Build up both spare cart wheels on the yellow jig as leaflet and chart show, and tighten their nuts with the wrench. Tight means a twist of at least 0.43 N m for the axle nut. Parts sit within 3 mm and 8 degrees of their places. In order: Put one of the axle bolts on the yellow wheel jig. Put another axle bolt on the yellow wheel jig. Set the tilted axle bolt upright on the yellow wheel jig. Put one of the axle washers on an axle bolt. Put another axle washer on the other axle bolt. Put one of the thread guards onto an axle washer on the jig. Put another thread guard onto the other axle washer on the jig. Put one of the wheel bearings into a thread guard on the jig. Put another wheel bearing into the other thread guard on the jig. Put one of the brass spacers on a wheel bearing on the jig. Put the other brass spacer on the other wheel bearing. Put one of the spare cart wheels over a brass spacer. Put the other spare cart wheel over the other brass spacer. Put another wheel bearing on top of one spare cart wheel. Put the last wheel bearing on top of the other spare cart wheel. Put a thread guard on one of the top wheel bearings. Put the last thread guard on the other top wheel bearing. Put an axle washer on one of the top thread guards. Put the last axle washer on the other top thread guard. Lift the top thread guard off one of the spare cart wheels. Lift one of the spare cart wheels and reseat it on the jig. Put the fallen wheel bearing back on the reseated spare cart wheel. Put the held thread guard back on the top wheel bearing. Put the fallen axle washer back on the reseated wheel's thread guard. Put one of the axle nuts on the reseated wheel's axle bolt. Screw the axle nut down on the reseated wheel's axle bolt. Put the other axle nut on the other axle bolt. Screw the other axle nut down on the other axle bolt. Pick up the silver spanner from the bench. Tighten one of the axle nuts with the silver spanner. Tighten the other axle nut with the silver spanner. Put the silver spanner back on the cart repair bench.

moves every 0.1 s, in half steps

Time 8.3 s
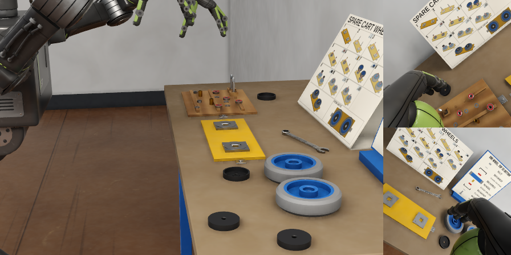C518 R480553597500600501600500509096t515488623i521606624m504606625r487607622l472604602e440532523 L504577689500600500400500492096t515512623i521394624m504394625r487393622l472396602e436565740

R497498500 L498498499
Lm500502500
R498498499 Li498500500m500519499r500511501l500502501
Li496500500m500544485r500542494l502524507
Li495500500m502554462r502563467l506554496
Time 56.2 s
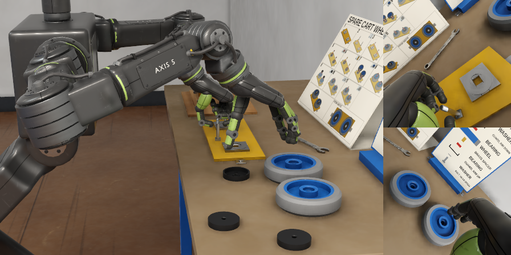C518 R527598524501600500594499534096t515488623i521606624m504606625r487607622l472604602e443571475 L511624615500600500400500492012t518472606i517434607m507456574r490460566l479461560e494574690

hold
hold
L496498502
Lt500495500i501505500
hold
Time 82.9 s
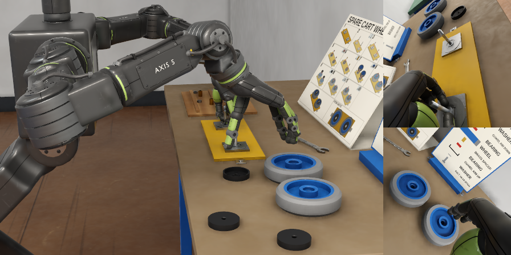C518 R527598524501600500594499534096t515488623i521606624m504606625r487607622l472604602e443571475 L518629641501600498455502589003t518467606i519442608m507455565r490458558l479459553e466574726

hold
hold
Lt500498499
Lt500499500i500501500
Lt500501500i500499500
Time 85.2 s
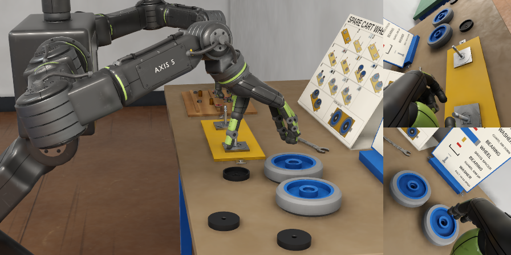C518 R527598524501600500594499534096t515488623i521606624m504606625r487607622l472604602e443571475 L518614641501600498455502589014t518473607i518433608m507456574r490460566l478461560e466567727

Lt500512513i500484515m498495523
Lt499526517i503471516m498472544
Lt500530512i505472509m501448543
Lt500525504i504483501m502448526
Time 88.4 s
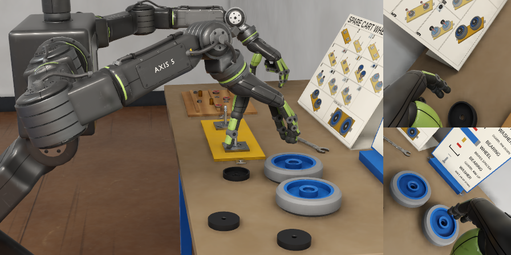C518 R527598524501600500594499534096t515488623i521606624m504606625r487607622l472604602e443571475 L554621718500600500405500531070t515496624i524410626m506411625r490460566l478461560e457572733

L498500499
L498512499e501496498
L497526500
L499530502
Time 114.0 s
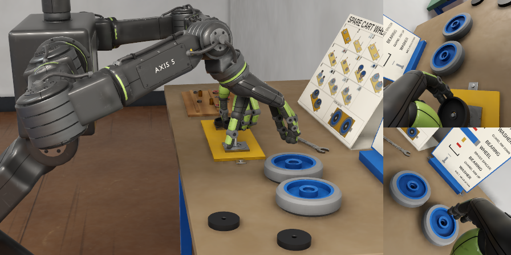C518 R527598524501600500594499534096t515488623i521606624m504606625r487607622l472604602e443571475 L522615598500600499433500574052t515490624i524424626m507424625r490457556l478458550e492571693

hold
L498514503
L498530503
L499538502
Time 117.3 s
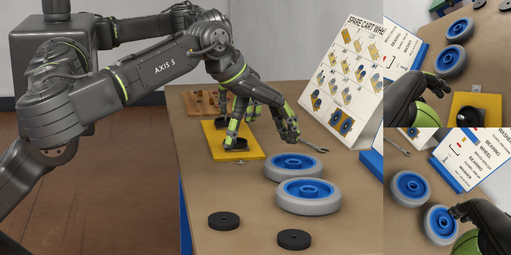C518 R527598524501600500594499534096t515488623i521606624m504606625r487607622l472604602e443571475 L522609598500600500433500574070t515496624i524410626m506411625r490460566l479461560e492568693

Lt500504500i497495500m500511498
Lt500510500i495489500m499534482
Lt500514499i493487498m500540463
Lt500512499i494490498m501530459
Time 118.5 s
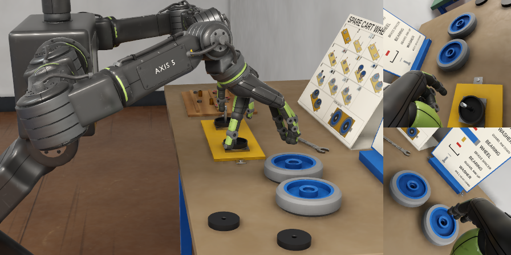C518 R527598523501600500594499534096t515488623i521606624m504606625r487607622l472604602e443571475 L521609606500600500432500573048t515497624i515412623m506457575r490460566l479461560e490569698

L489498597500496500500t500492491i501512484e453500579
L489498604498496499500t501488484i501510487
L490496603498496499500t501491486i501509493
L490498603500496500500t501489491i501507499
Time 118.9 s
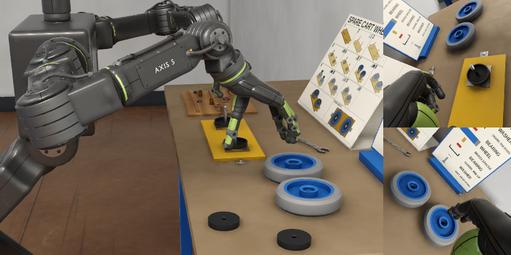C518 R527598524501600500594499534096t515488623i521606624m504606625r487607622l472604602e443571475 L519609629501600499429502571028t516484609i517426608m506457574r490460566l479461560e477570716

L491500601502496501500t501491497
L491498601500496500500t500496499i501505498m500500499r500500499l500500499
L490498603500494500500t500501499i500501499m501500500r499500500
L490498603500494500500t500499499e418498549
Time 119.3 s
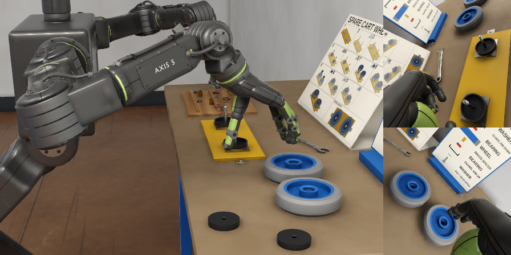C518 R527598524501600500594499534096t515488623i521606624m504606625r487607622l472604602e443571475 L518609651501600499427502568020t517479606i517431607m506457574r490460566l479461559e460572730

L491498601500496500500
L491500601500496500500t500497500m499500500
L490508600500496500500t500492498i501508497m499500498r500500498l500499499
L491530588500496500500t500499500i500500501m499500500r501500500l500500501
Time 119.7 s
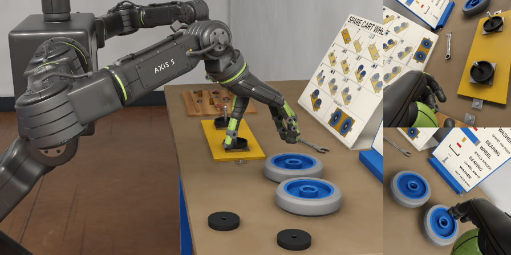C518 R527598524501600500594499534096t515488623i521606624m504606625r487607622l472604602e443571475 L516611673502600498425503566013t517473605i518434606m506457573r490460565l478461559e443573738

L493554572500496500500
L496560545m500500501r500500501
L498554519
L499532504
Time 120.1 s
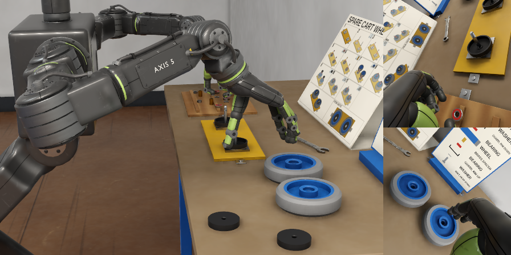C518 R526598524501600500594499534096t515488623i521606624m504606625r487607622l472604602e443571475 L515623681501600498424502565017t517476606i517431608m506457574r490460566l478461560e434576740

L500510500
hold
hold
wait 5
L500518497
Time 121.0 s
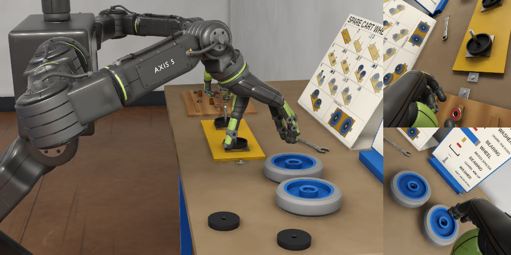C518 R527598524501600500594499534096t515488623i521606624m504606625r487607622l472604602e443571475 L516624681502600498424502565017t517476606i517431608m506457574r490460566l478461560e434576740

L500534497
L500534500
L499524502
L499514502
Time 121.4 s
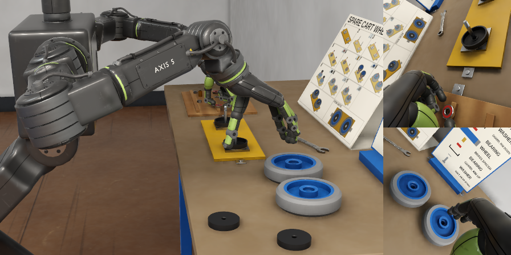C518 R527598524501600500594499534096t515488623i521606624m504606625r487607622l472604602e443571475 L516630680501600498424502565017t517476606i517431608m506457574r490460566l478461560e435578740

hold
hold
hold
Lt501495501i501505500
hold
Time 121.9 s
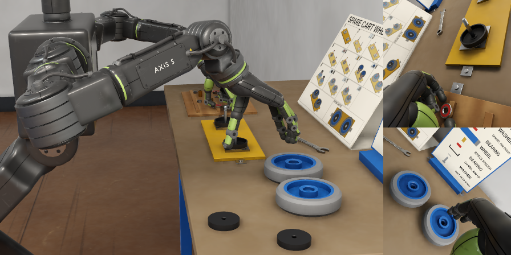C518 R526598524501600500594499534096t515488623i521606624m504606625r487607622l472604602e443571475 L516631680501600498424502565014t517474607i518433608m506457574r490460566l478461560e435578740

Lt500501500i500505500
Li500505500
Li500505500
Li501506500
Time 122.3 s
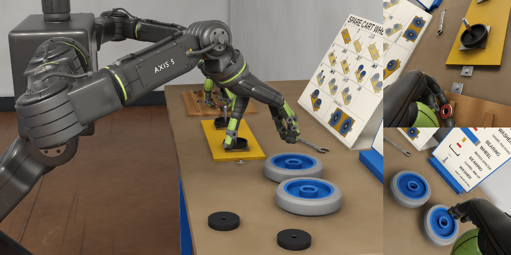C518 R527598524501600500594499534096t515488623i521606624m504606625r487607622l472604602e443571475 L516631680502600498424502565013t517476606i518439608m506457574r490460566l478461560e435578740

Li501506500
Li501506500
Lt500499500i500501499
Lt500496499i500503497m500500499r500500499l501500498
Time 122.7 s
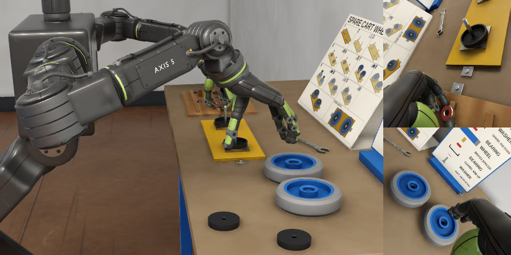C518 R527598524501600500594499534096t515488623i521606624m504606625r487607622l472604602e443571475 L516631680502600498424502565011t517476607i519442609m506457574r490460566l478461560e435578740

Lt500494498i500504496m500500497r500500497
Lt500496499i501504498l501500497
L500494500t499499499i500503498m500500497r500500497
L500488500t499500499i501503499m500500497r500500497l500500497
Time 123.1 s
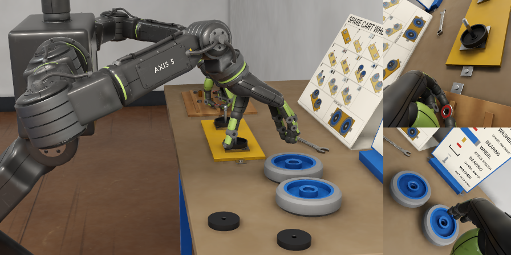C518 R526598524501600500594499534096t515488623i521606624m504606625r487607622l472604602e443571475 L516630680501600498424502565010t518474607i518441608m506457570r490460562l479461557e435578740

L500482500r500499498l500499498
L499482502m500499498
L499486502
hold
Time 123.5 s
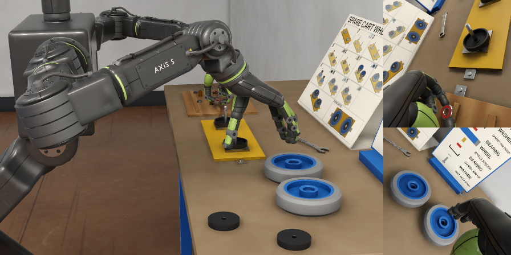C518 R526598524501600500594499534096t515488623i521606624m504606625r487607622l472604602e443571475 L516627681502600498424502565010t517474606i519441608m506456568r490459561l479460555e435577740

hold
hold
L500468497
L500436490
L501422466e525480496
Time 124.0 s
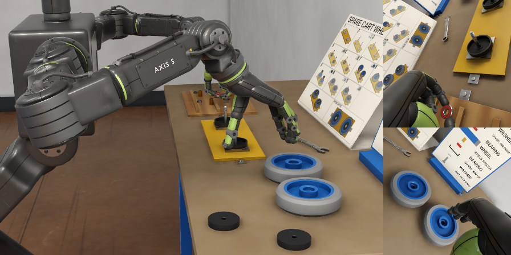C518 R527598524501600500594499534096t515488623i521606624m504606625r487607622l472604602e443571475 L516621680502600498424502565011t517474606i519441608m506456568r490459561l479460555e435576740

L503422440e548480489
L507446415e566486479
L508474400e579488472
L508490396
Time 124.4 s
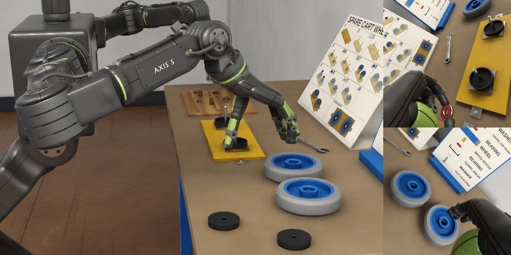C518 R526598524501600500594499534096t515488623i521606624m504606625r487607622l472604602e443571475 L517609663501600499424502565011t517474606i519441608m506456568r490459561l479460555e449573736

L509496392
L508500393
L508498393
L508498393e582488434
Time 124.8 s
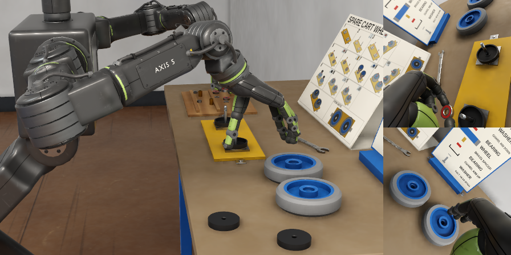C518 R527598524501600500594499534096t515488623i521606624m504606625r487607622l472604602e443571475 L519609639501600499424502565011t517474606i519441608m506456568r490459561l479460555e468572725

L507498395e577486428
L505498394e573490420
L507498395e567490411
L507500395
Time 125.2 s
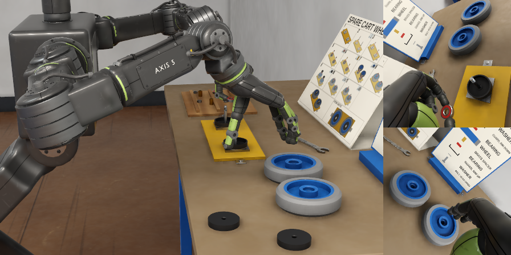C518 R527598523501600500594499534096t515488623i521606624m504606625r487607622l472604602e443572475 L521609615501600499424501565011t517474606i519441608m506456568r490459561l479460555e485569707

L506504402
L503522432
L501536463
L500526487497500500500
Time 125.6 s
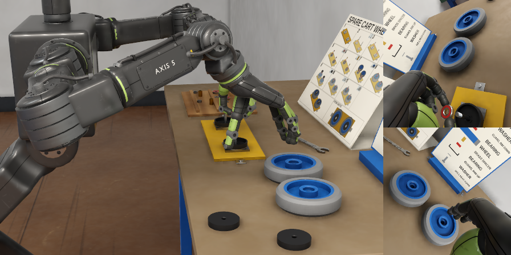C518 R527598523501600500594499534096t515488623i521606624m504606625r487607622l472604602e443572475 L522614599501600499424502565011t517474606i519441608m506456568r490459561l479460555e493571692

L498508499
hold
hold
hold
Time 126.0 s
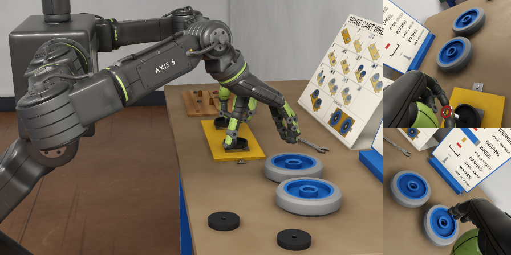C518 R527598524501600500594499534096t515488623i521606624m504606625r487607622l472604602e443572475 L522615598501600498424502565011t517474606i519441608m506456568r490459561l479460555e493572692

hold
L498498503
L496498505
hold
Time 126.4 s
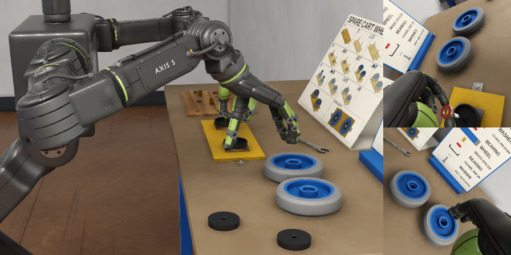C518 R527598523501600500594499534096t515488623i521606624m504606625r487607622l472604602e443572475 L522615598501600498424502565011t517474606i519441608m506456568r490459561l479460555e493572692

hold
hold
L499510502501500498500
L499522502
L497524500
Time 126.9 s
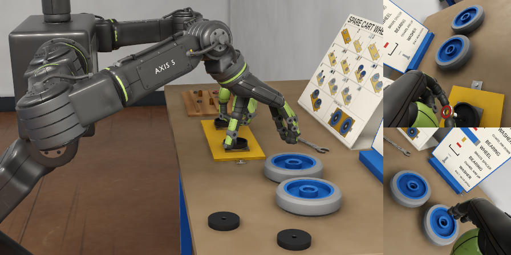C518 R527598523501600500594499534096t515488623i521606624m504606625r487607622l472604602e443572475 L522618598501600498424502565011t517474606i519441608m506456568r490459561l479460555e493573692

L496522502
L498526503
L499534502e500512500
L499534502e500512500
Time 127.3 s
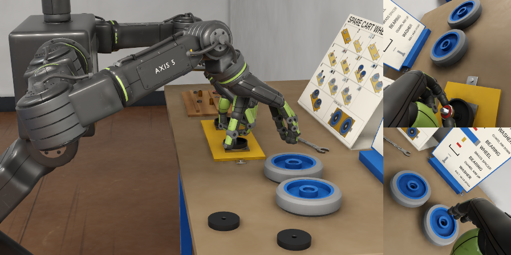C518 R527598524501600500594499534096t515488623i521606624m504606625r487607622l472604602e443572475 L522624598501600498424502565011t517474606i519441608m506456568r490459561l479460555e493577692

L499526502
L498514503
hold
hold
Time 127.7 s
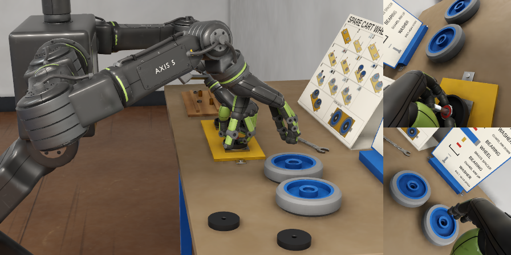C518 R527598523501600500594499534096t515488623i521606624m504606625r487607622l472604602e443572475 L522628599501600498424502565011t517474606i519441608m506456568r490459561l479460555e492578693

hold
Li500502499
Lt501500500i500501500
Lt500502500i500498500
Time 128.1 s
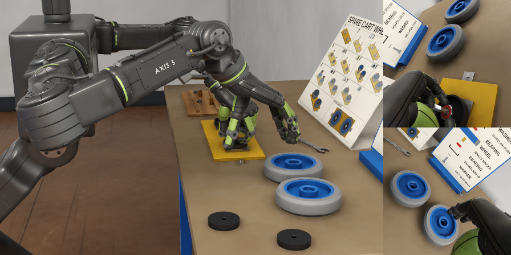C518 R527598523501600500594499534096t515488623i521606624m504606625r487607622l472604602e443572475 L522628599501600498424502565011t517474606i519441609m506456568r490459561l479460555e492578693

Lt499505500i500496500
Li500496500
hold
Lt500502500i500498500
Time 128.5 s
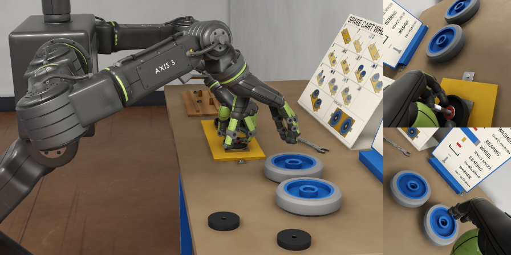C518 R527598523501600500594499534096t515488623i521606624m504606625r487607622l472604602e443572475 L522628599501600498424502565017t516479606i519437609m506456568r490459561l479460555e492578693

hold
L499482502
L499452502i500499500
L500426507t500497500i499495499m500500502r500500502l500500502
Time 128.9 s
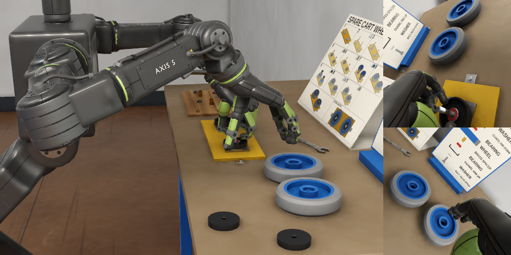C518 R527598524501600500594499534096t515488623i521606624m504606625r487607622l472604602e443572475 L522624599501600498424502565019t517480606i519436608m506456568r490459561l479460555e493576693

L500410520t501494500m500501504l500501502
L502424547i499497500m500501505r500500502l500501503
L504456581r500500502l500500502
L506484602m500500502r500500502e453496582
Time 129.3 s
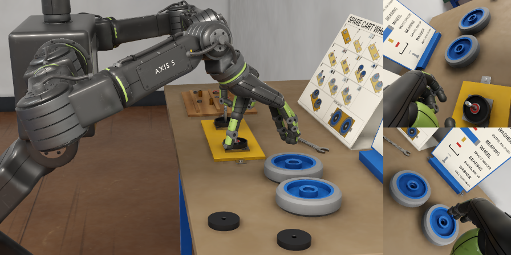C518 R527598523501600500594499534096t515488623i521606624m504606625r487607622l472604602e443572475 L523609608502600498424502565015t518474606i518432608m506457573r490459564l478461558e488569701

L506496608r500500502l501500501e446500582
L508498606m500500501e441508578
L509500604e437512573
L509498604r500500501e435510566
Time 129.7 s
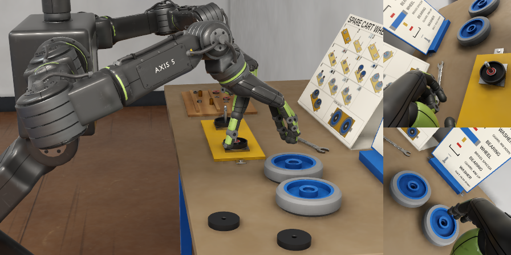C518 R527598524501600500594499534096t515488623i521606624m504606625r487607622l472604602e443571475 L525609632502600498424503565015t518474606i517432608m506457574r490459565l479461559e475570719

L508498606e434506558
L508498606e433504552
L506498608
L508498606
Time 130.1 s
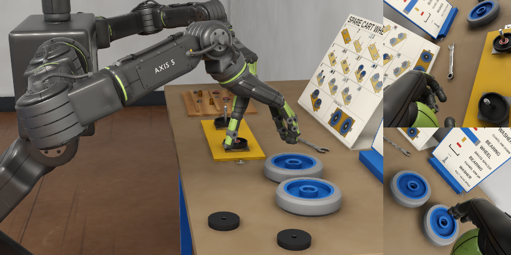C518 R527598524501600500594499534096t515488623i521606624m504606625r487607622l472604602e443571475 L527608655502600498424502565015t518474606i517432608m506457574r490460566l479461559e460572730

L508500606
L508500606
L508502606
L506520598
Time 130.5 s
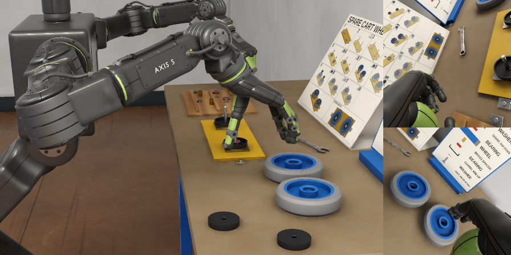C518 R527598524501600500594499534096t515488623i521606624m504606625r487607622l472604602e443571475 L530609678502600498424503565015t518474606i517432608m506457574r490460566l479461559e449574736

L507546583
L505560559
L502560531
L499546512e493504502
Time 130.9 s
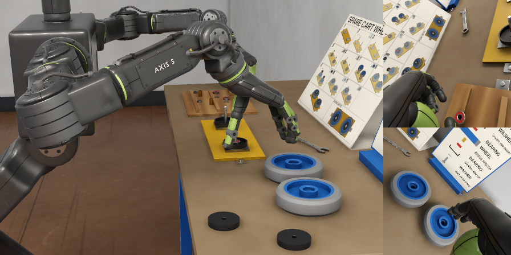C518 R527598524501600500594499534096t515488623i521606624m504606625r487607622l472604602e443571475 L531621691501600498424502565015t518474606i517432608m506457574r490460566l479461559e444577738

L499520502
hold
hold
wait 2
L498498499
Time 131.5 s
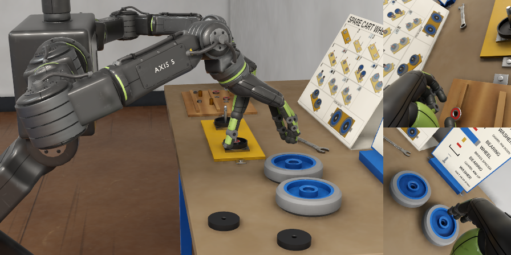C518 R527598524501600500594499534096t515488623i521606624m504606625r487607622l472604602e443571475 L531623692501600498424502565015t518474606i517432608m506457574r490460566l479461559e443577738

L500498497
hold
hold
hold
L497518500t499502501i499499500
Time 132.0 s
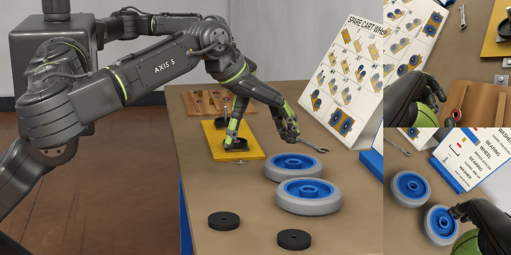C518 R527598524501600500594499534096t515488623i521606624m504606625r487607622l472604602e443571475 L531623691501600498424502565015t518474606i517432608m506457574r490460566l479461559e444577738

L497534500
L497536500
L499524502t500501500
L499512502
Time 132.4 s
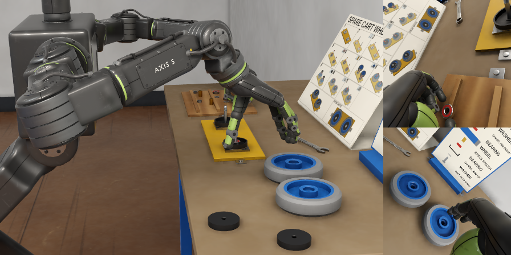C518 R527598524501600500594499534096t515488623i521606624m504606625r487607622l472604602e443571475 L531630691501600498424502565017t517476607i517431608m506457574r490460566l479461559e443579738

hold
L498498499
hold
Lt501495500i501505500
hold
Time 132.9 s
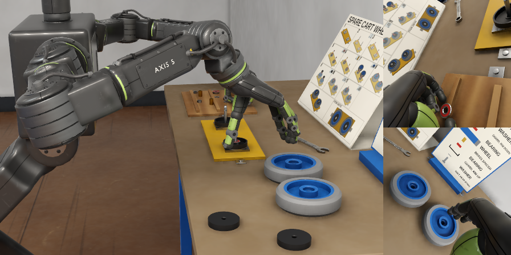C518 R527598524501600500594499534096t515488623i521606624m504606625r487607622l472604602e443571475 L531631691501600498424502565014t517474607i517433608m506457574r490460566l479461559e443579738

Li501505500
Li500505500
Lt500498499i500501499
Li500500499
Lt500501499i501503498
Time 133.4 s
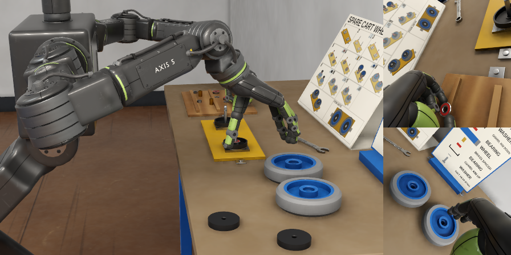C518 R527598524501600500594499534096t515488623i521606624m504606625r487607622l472604602e443571475 L531631691501600498424502565009t518470606i518435608m506457574r490460566l479461559e443579738

Lt500499499i501506498m500500498r500500498l500500499
Lm500500497r500500497l500500497
L497492500m500500497
L496484502t500498499m500500497r500500497l501500497
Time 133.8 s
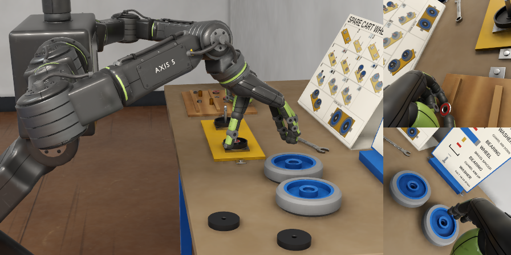C518 R527598524501600500594499534096t515488623i521606624m504606625r487607622l472604602e443571475 L531631691501600498424502565009t518470606i518437608m506457571r490460563l479461557e444579738

L497480500i501505498m500500497r500500497
L497480500m500500497r500500497l501499498
Lt499500500i500502499m500500497r500500497l500499498
L500496500t500501500m500499498r499499498
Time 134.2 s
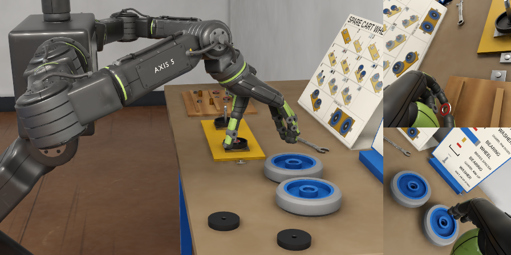C518 R526598524501600500594499534096t515488623i521606624m504606625r487607622l472604602e443571475 L531627691502600498424502565008t518470606i518438608m506457567r490460560l479460554e443578738

L500498500l500499500
Lm500500501r500499501l500500501
L497494500t500498499
L497472498
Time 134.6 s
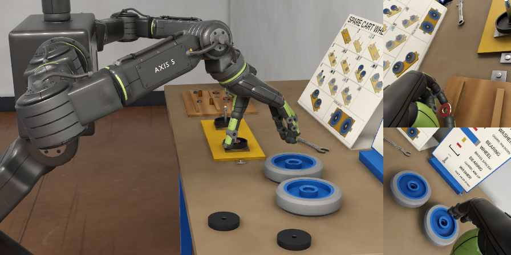C518 R527598524501600500594499534096t515488623i521606624m504606625r487607622l472604602e443571475 L531627691501600498424502565009t518471606i518438608m506456567r490459560l479460554e443578738

L496446492
L492428474
L486428452
L481448428
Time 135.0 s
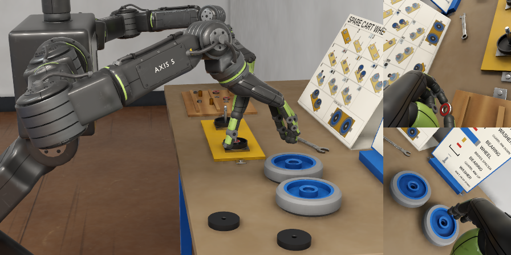C518 R527598524501600500594499534096t515488623i521606624m504606625r487607622l472604602e443571475 L529614686502600498424502565008t518470606i518437608m506456568r490459560l479460554e445575738

L478470413502500501500e526486492
L474488408e533488490
L474496408e538494483
L475500406e543494480
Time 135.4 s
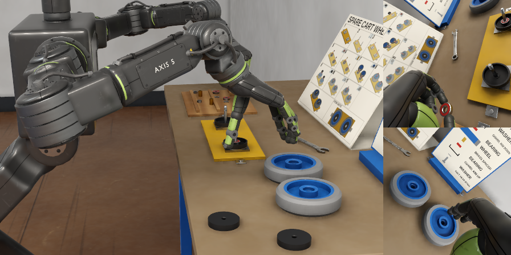C518 R527598524501600500594499534096t515488623i521606624m504606625r487607622l472604602e443571475 L524610666501600499424501565008t518470606i518437608m506456568r490459560l479460554e452573735

L474500405499500502500
L473498407
L475504414
L481518438
